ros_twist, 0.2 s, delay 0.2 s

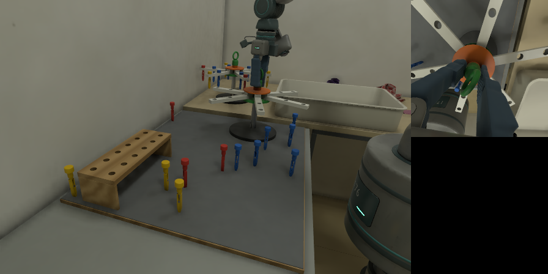R 457 -319 202, 1 0 -100, -38 -92 -1, 27. Base. Camera 485 648 409, 15 -90 -41, -98 -18 3

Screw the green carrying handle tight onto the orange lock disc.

twist: {linear: {x: -0.005, y: -0.007, z: 0.000}, angular: {x: -0.03, y: 0.02, z: -0.01}}
gripper: {position: 0.056}
cmd_vel: {linear: {x: 0.000, y: 0.000}, angular: {z: 0.00}}
